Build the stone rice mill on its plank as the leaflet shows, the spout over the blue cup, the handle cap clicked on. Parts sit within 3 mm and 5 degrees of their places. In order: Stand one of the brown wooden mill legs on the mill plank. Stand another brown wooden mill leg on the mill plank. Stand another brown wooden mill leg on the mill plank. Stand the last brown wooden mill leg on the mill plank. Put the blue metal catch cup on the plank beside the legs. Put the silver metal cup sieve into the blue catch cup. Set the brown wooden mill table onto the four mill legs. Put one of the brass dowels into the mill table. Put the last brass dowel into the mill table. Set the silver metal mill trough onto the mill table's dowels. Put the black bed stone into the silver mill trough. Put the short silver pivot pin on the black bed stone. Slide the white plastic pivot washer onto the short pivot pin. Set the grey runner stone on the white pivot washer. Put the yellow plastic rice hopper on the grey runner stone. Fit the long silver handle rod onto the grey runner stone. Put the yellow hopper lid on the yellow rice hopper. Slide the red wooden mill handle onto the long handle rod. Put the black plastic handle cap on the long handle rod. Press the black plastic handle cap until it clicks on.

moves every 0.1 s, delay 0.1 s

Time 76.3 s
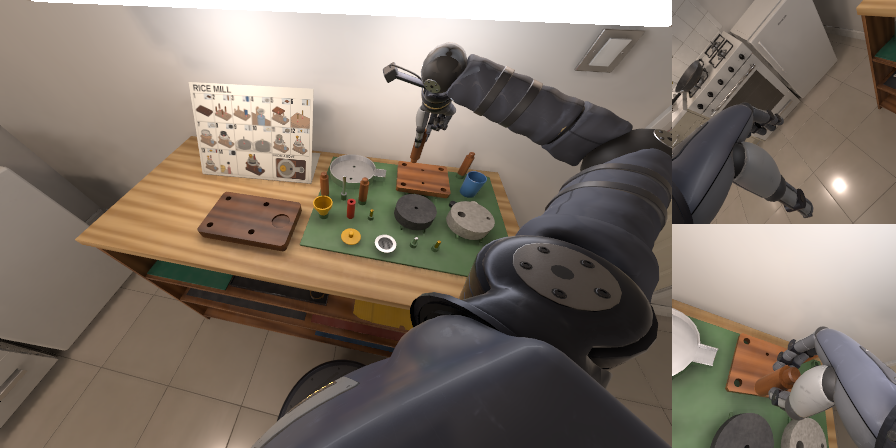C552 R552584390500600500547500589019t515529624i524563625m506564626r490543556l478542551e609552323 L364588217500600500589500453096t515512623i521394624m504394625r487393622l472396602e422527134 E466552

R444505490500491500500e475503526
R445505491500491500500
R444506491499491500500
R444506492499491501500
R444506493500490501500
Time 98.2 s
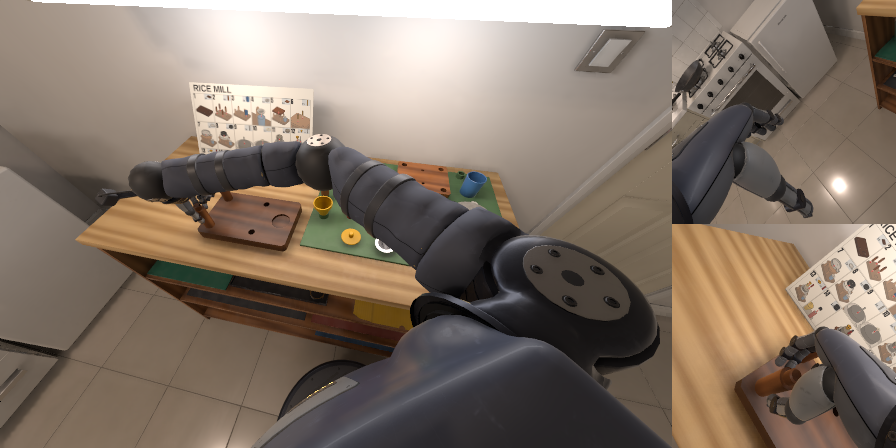C552 R409617356501600501470499595037t514521624i524572626m507573625r490540563l479539557e498560334 L364588217500600500588500453096t515512623i521394624m504394625r487393622l472396602e422526134 E466552

Rl500500502
Rt501501500r500500502
Rl500500501
hold
R500497500t500498500i500502500m500502500
R500487500
R502474500
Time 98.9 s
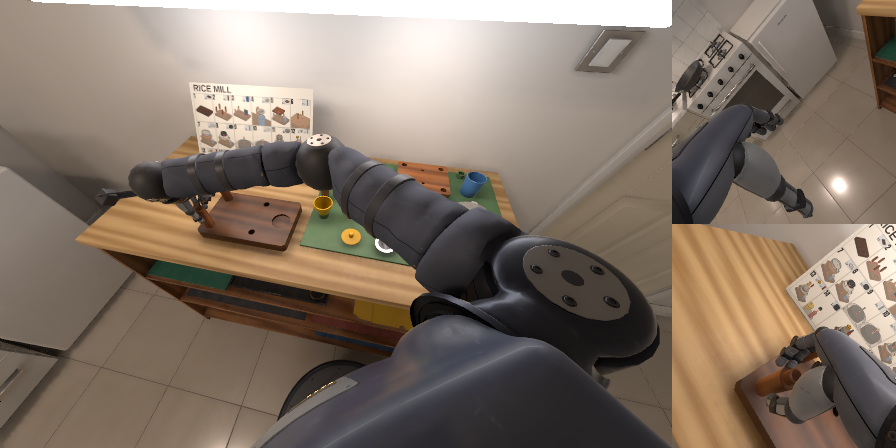C552 R409616356501600501470499595038t515521624i524573626m507574625r490540566l479539560e498559335 L364588217500600500588500453096t515512623i521394624m504394625r487393622l472396602e422526134 E466552

R507462501
R516458503
R531467508e529482520
R544481512e542487524
R551492514e549494524
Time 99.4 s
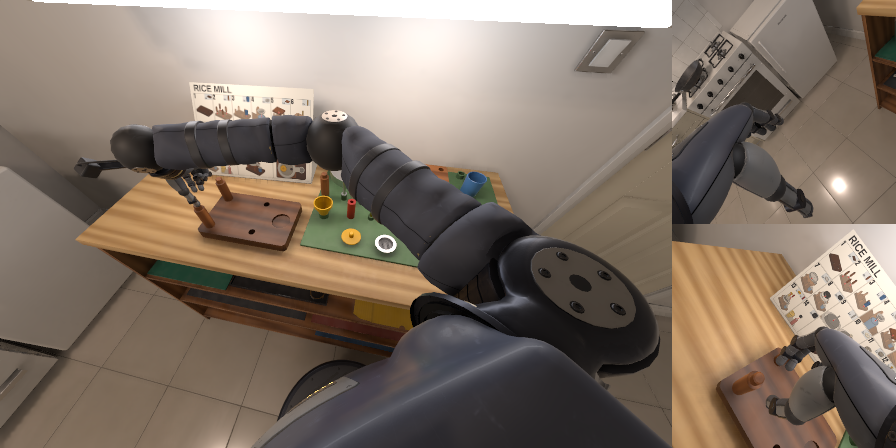C552 R419598358501600502470499595040t515519624i524574626m507575625r490540566l479539560e510550343 L364588217500600500588500453096t515512623i521394624m504394625r487393622l472396602e422526134 E466552

R553499513e552500521
R553502513499500500500e552502517
R552503513e552502513
R552503513e552502510
R553503512e553501506
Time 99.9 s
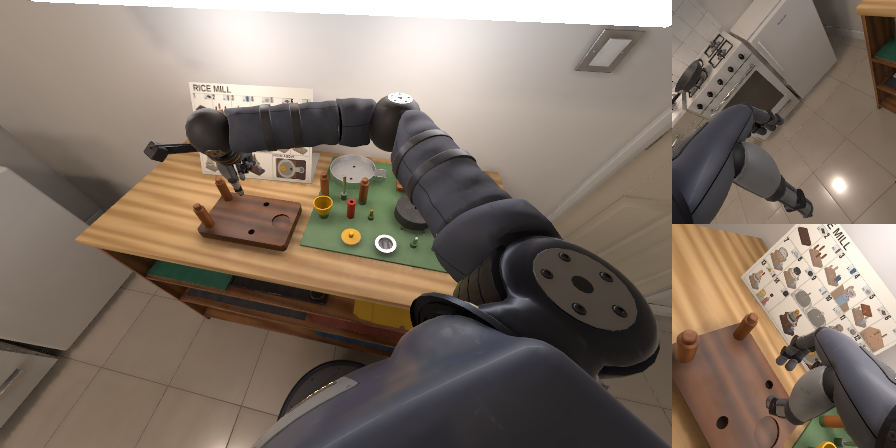C552 R446597365500600501470499595040t515519624i524574626m507575625r490540566l479539560e538551351 L364588217500600500588500453096t515512623i521394624m504394625r487393622l472396602e422526134 E466552

R553502513e553501502
R553502513e553501498
R552502513e553501495
R552502512e553500491
R552502513
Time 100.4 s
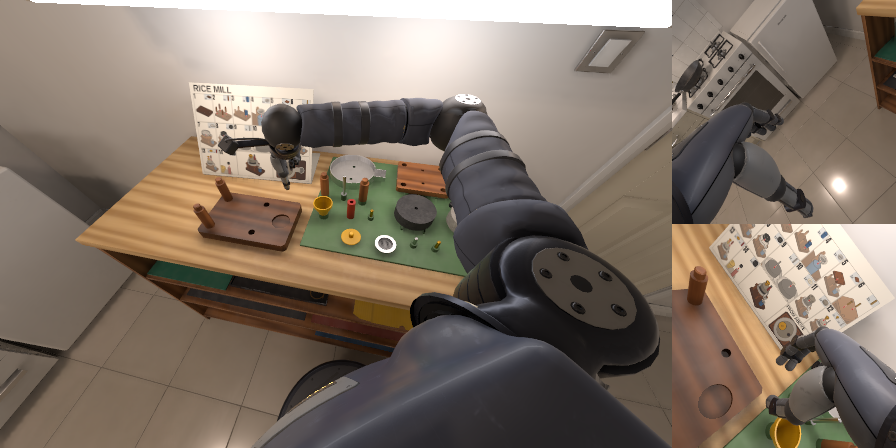C552 R474599371500600501470499595040t515519624i524574626m507575625r490540566l479539560e566551349 L364588217500600500588500453096t515512623i521394624m504394625r487393622l472396602e422527134 E466552

R552502513
R552502513
R552502513
R552502512499500500500
R551502512
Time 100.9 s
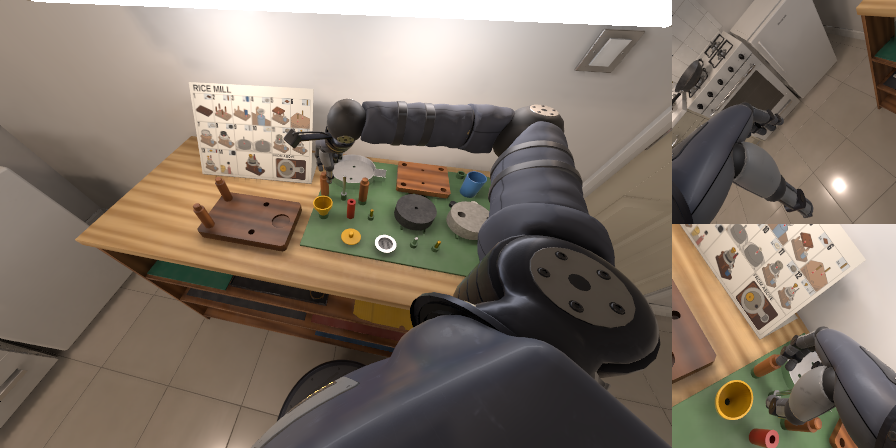C552 R502600378500600501470499595040t515519624i524574626m507575625r490540566l479539560e592552338 L364588217500600500588500453096t515512623i521394624m504394625r487393622l472396602e422526134 E466552

R550503512
R545505511
R532509508
R519512505
R508509503
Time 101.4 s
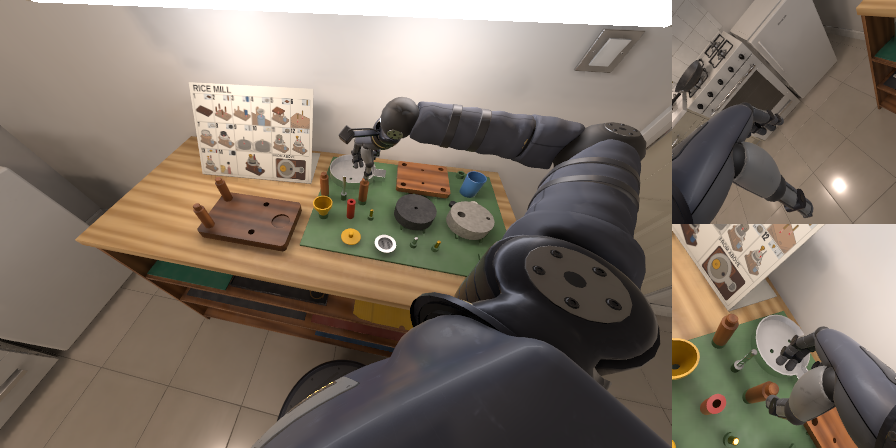C552 R524603383500600500470500595040t515519624i524574626m507575625r490540566l479539560e606552326 L364588217500600500588500453096t515512623i521394624m504394625r487393622l472396602e422527134 E466552

hold
hold
R500500499
R500502499
R499511499
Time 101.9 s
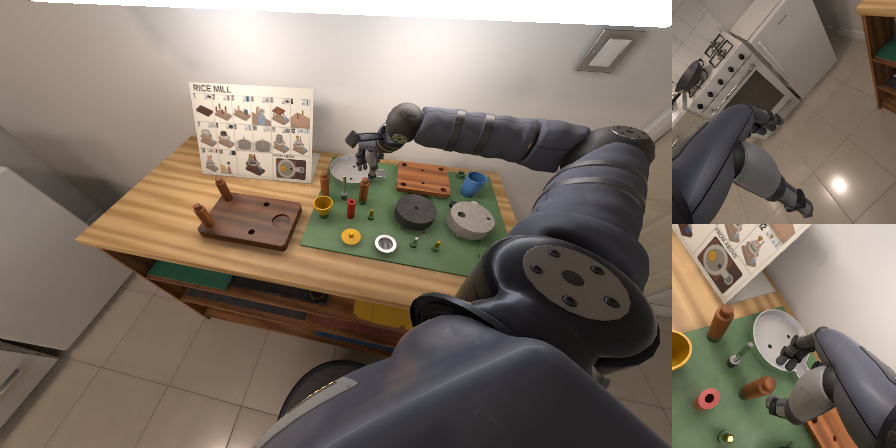C552 R526604384500600500470500595040t515519624i524574626m507575625r490540566l479539560e607552326 L364588217500600500588500453096t515512623i521394624m504394625r487393622l472396602e422526134 E466552

R498521499500501501500
R499526500
R499524500
R500519500
R500513500
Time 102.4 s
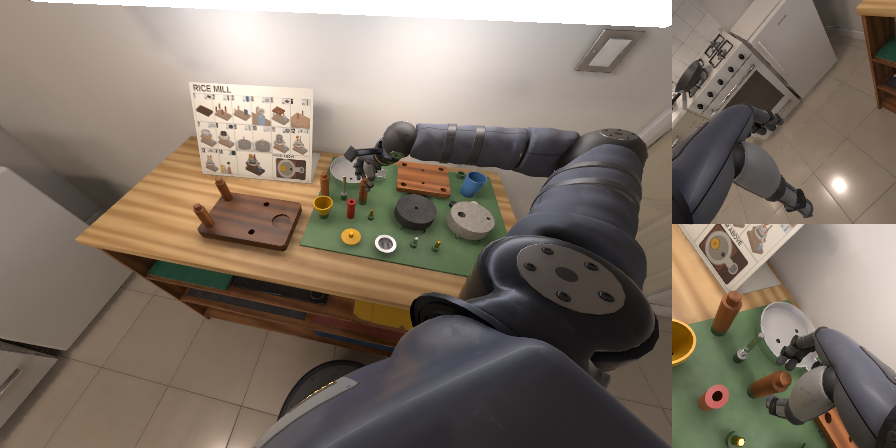C552 R525615383499600500471500596040t515519624i524574626m507575625r490540566l479539560e606554327 L364588217500600500588500453096t515512623i521394624m504394625r487393622l472396602e422526134 E466552

R500506500
hold
hold
Rt500501500i500499500
Rt500510500i500490500m500491500
Rt500512500i500488500m500488500
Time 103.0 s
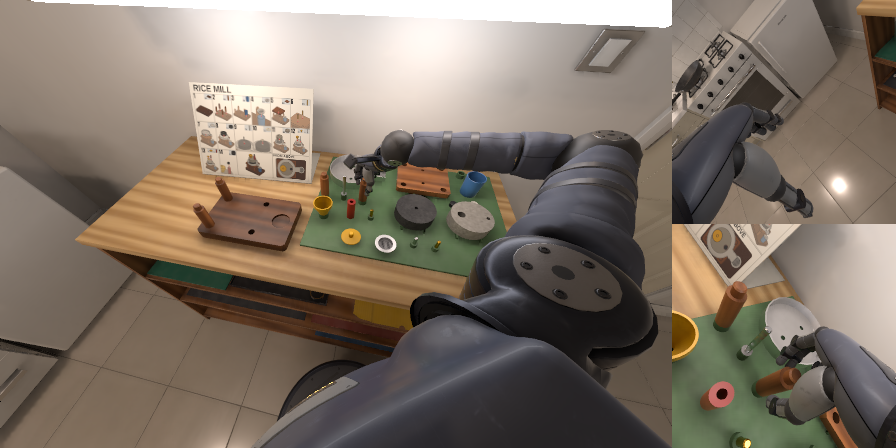C552 R525618383499600500471500596036t515522624i524572626m507573625r490540566l479539560e606555327 L364588217500600500588500453096t515512623i521394624m504394625r487393622l472396602e422526134 E466552

Rt500511500i500487500m500488500
Ri500494500m500495500
Rt501506498i499497499m499498499
Rt502518494i499493497m499493496r500500497l500500498
Rt503527489i498488495m499488494l501500497
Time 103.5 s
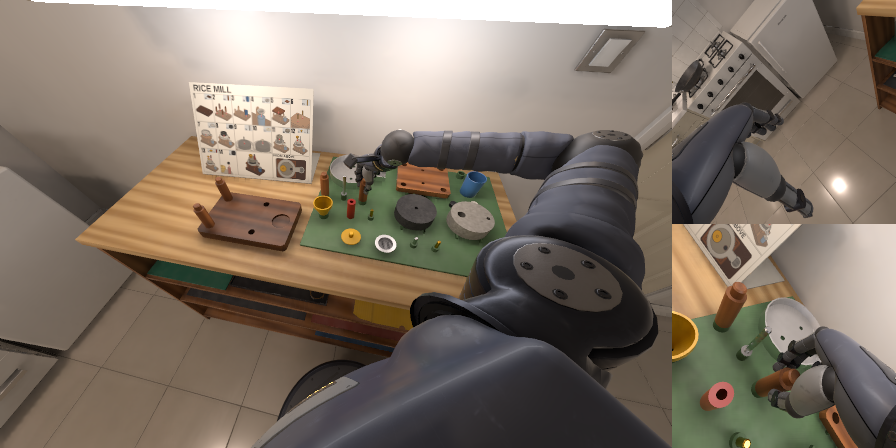C552 R525618383499600500471500596020t515529624i524563626m506565625r490540564l479539559e606555327 L364588217500600500588500453096t515512623i521394624m504394625r487393622l472396602e422526134 E466552

Rt503528489i498486495m500487494r500500497
Ri497485495m500486495r500500497l501501497
Rm500485494r500500497
Rr500500497l500500498
Rr500500497l500500498
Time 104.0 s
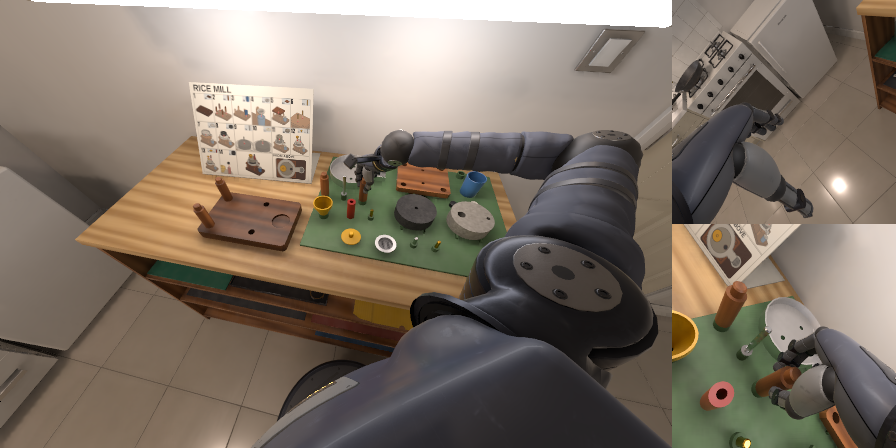C552 R525618383499600500471500596019t516530624i524563626m507565625r490540560l479540555e606555327 L364588217500600500588500453096t515512623i521394624m504394625r487393622l472396602e422526134 E466552

hold
R500494500t502526490r500501497l500501498
R500485500
R498474498500498500500
R493465495500497500500r499501499l500501499
R483463489500495500500e495492505 Le500500500
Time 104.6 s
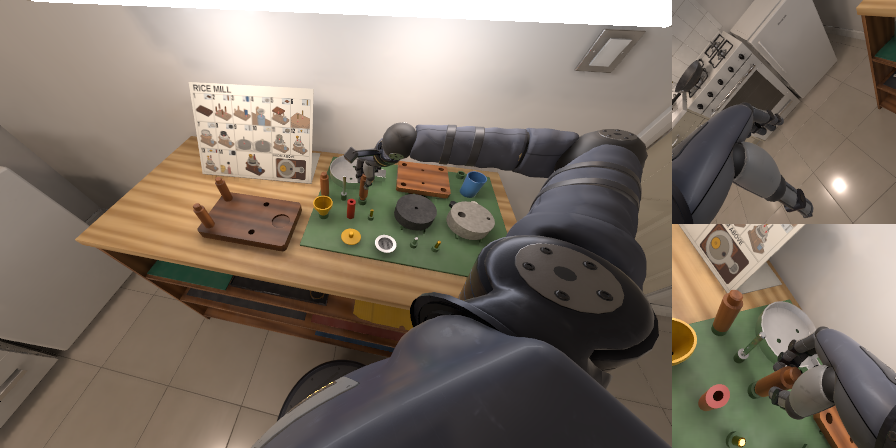C552 R524608383499600500469499595019t516530624i524563626m507565625r490541557l479541552e606553326 L364588217500600500588500453096t515512623i521394624m504394625r487393622l472396602e422526134 E466552

R472466481500493500500
R462475477500492500500r500502499l500501499
R455486476499491499500
R451494479499491500500
R449500482500490500500
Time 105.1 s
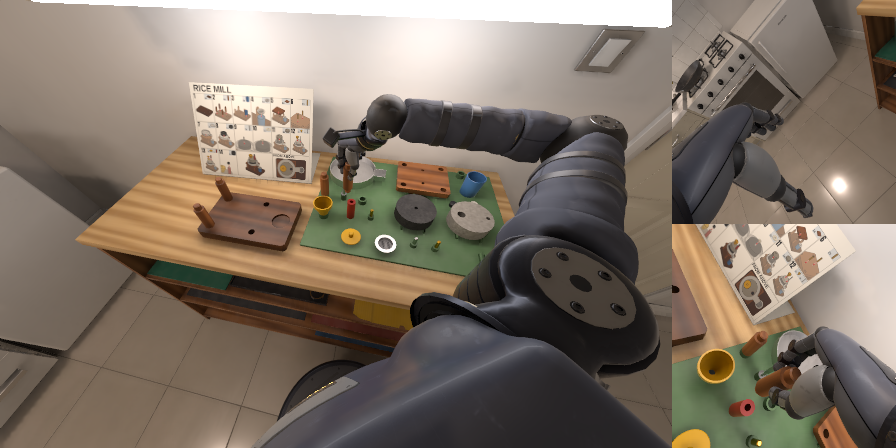C552 R506597373500600500456500590019t516530624i524563626m507565625r490543556l478542551e595551336 L364588217500600500589500453096t515512623i521394624m504394625r487393622l472396602e422526134 E466552

R448506486500490500500e460500525
R447508491500490500500e457500523
R447509496500490501500e455501520
R447511501500491501500
R448511506500491500500
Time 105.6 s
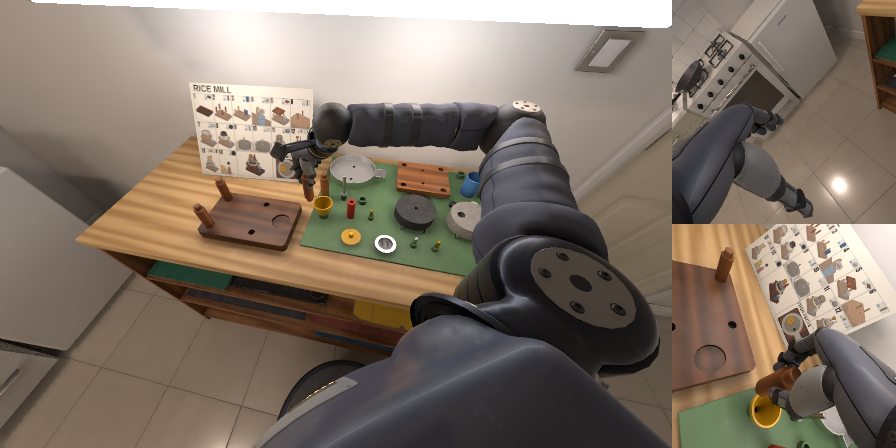C552 R475601368500600499440500580019t516530624i524563626m507565625r490543556l478542551e572552347 L364588217500600500588500453096t515512623i521394624m504394625r487393622l472396602e422526134 E466552

R449510510500491500500
R450510514500491501500
R453511517501492501500
R464513515501493501500t501526490
R477515511500495501500
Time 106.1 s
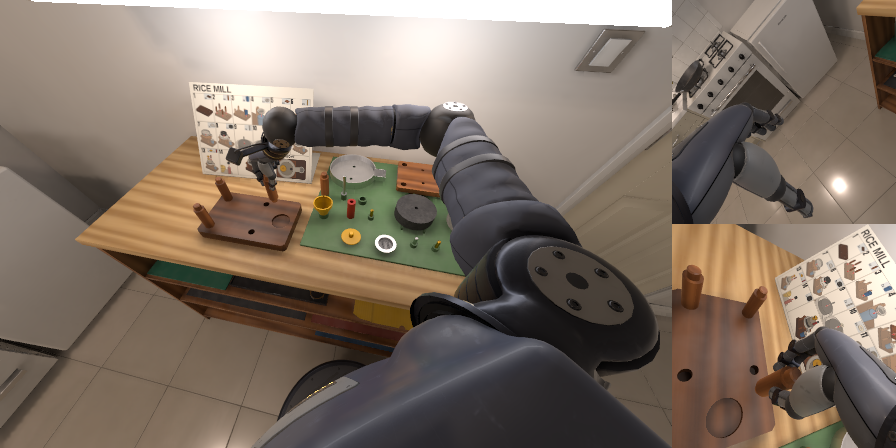C552 R452606374500600499429501570019t516530624i524563626m507565625r490543556l478542551e549556351 L364588217500600500589500453096t515512623i521394624m504394625r487393622l472396602e422526134 E466552

R490512507
hold
hold
R500499500
R500500500501500500500
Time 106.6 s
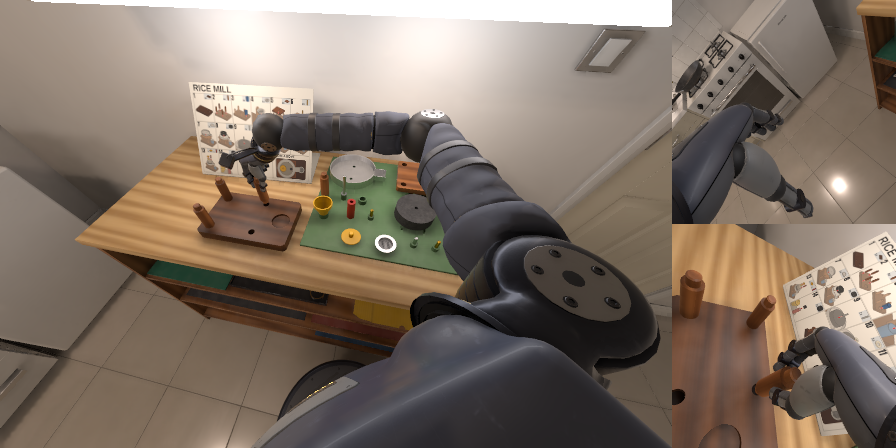C552 R448610376499600499426500568019t515530624i524563626m507565625r490543556l478542551e546558351 L364588217500600500588500453096t515512623i521394624m504394625r487393622l472396602e422526134 E466552

hold
hold
R500501499
R500502498501500501500
R500503498501500502500
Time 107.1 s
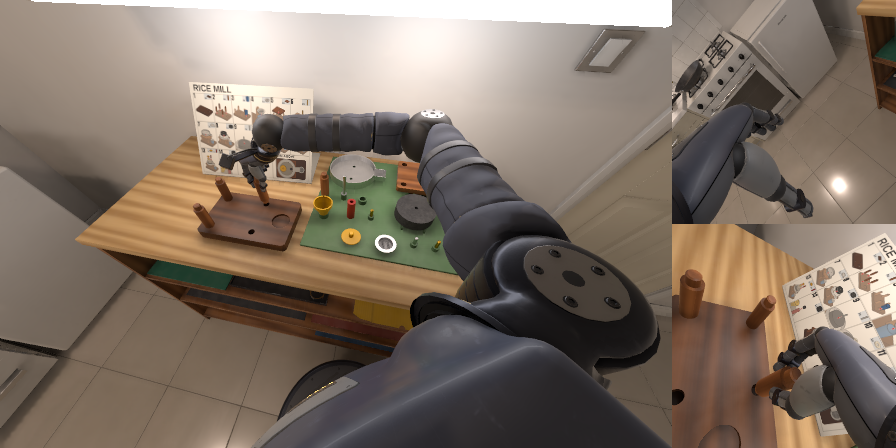C552 R447610376499600500426499568019t515530624i524563626m507565625r490543556l478542551e547558351 L364588217500600500588500453096t515512623i521394624m504394625r487393622l472396602e422526134 E466552

R501504499502500502500e504499500
R501504499
R500504501
R500505502
R500505501
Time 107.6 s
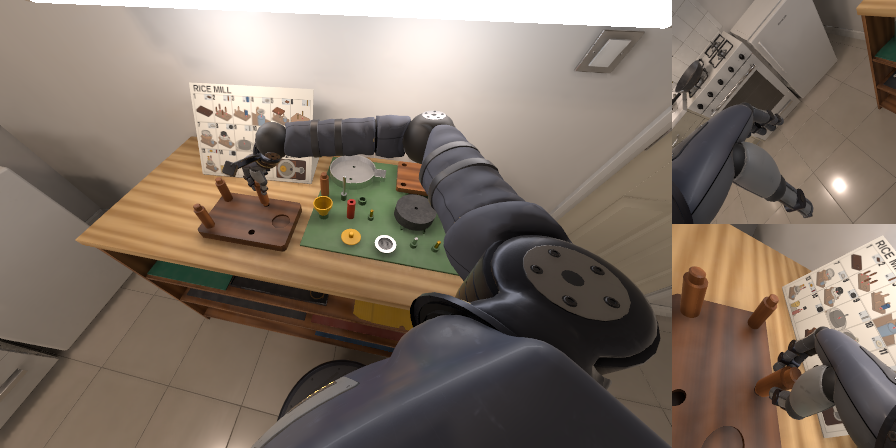C552 R447613376497600502427496568019t515530624i524563626m507565625r490543556l478542551e547559351 L364588217500600500588500453096t515512623i521394624m504394625r487393622l472396602e422527134 E466552

R501505500
R501505499
R500505499
R500505500
R500505500
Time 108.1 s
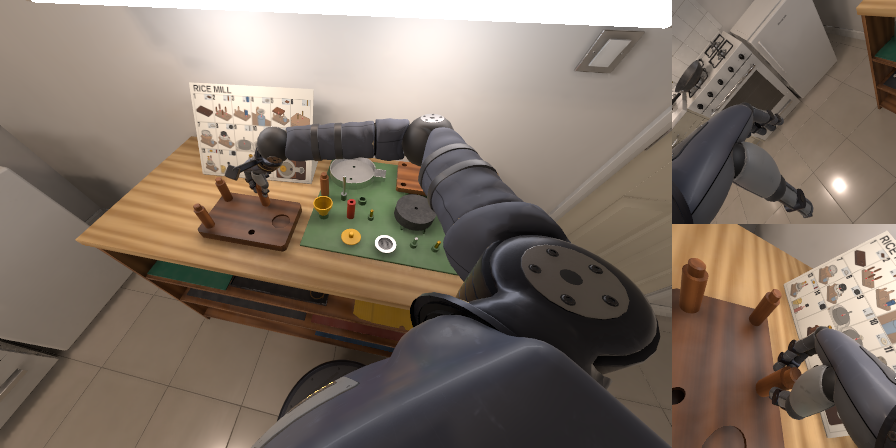C552 R448616376497600502426497568019t515530624i524563626m507565625r490543556l478542551e547560351 L364588217500600500588500453096t515512623i521394624m504394625r487393622l472396602e422527134 E466552

R500504500
R500503500
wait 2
R500503500t501521493i498488496m499488495
Rt500508498i499495499m500495499
Rt500499500i500501500m500501500
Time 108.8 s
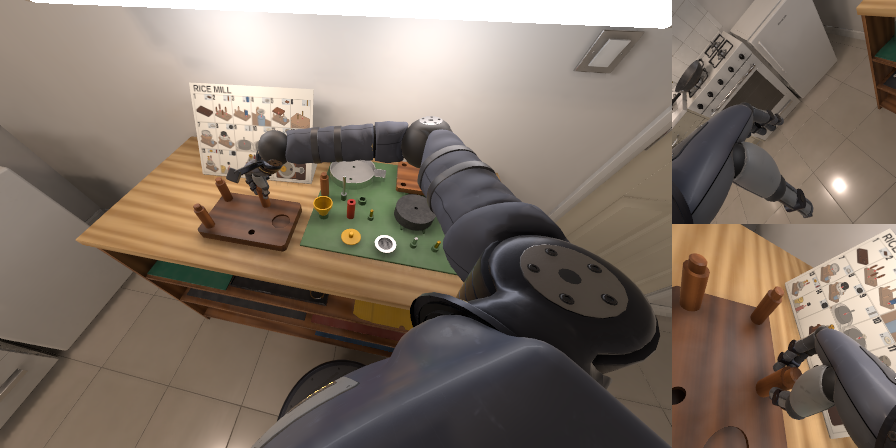C552 R447617376497600502426496568021t515529624i524563626m506566626r490543556l478542551e547561351 L364588217500600500588500453096t515512623i521394624m504394625r487393622l472396602e422527134 E466552

Rt500498500i500502500m501502500
Rt500497500i500503500m500503500
Rt500497500i500504500m500504500
Rt500494500i500508500m500506500r500499502l500499501
Ri500506500m500503500r500498506l501497503
Rr500498504l501498506
